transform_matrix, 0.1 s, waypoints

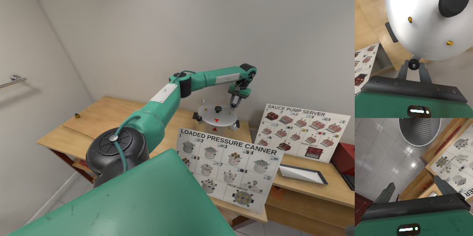R 397 -148 1146, 0 0 -100, 0 100 0, 110. L 749 405 1016, 0 0 -100, -19 98 0, 29. Base. Head 57 41. Camera 101 72 1456, 40 63 -66, 84 -54 0
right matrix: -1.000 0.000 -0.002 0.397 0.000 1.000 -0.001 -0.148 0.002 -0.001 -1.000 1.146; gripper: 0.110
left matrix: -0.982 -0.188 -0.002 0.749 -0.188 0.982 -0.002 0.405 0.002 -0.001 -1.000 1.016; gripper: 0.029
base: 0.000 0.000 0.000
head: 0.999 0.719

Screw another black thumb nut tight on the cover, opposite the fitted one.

right matrix: -1.000 0.000 -0.001 0.398 0.000 1.000 -0.001 -0.148 0.001 -0.001 -1.000 1.146
left matrix: -0.981 -0.196 0.000 0.749 -0.196 0.980 -0.005 0.405 0.001 -0.005 -1.000 1.017; gripper: 0.039
base: 0.000 -0.001 0.000
head: 0.983 0.720
